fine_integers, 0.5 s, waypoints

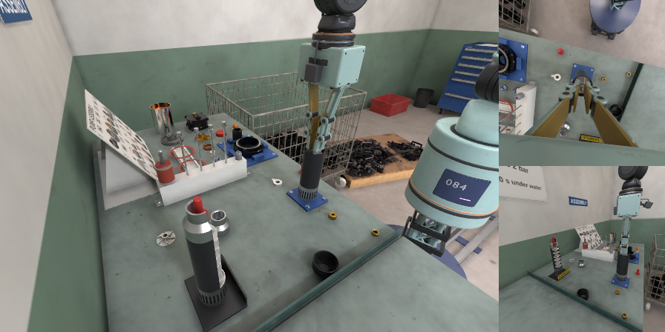R 552 -389 205, 0 0 -100, 25 97 0, 13. Base. Camera 1116 -163 508, -64 -53 -55, -63 78 -1
55227,-38923,20493,4005,31131,-9,1288,0,0,0

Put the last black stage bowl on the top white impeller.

56504,-37883,27333,7764,30459,-24,6998,-4,6,-1
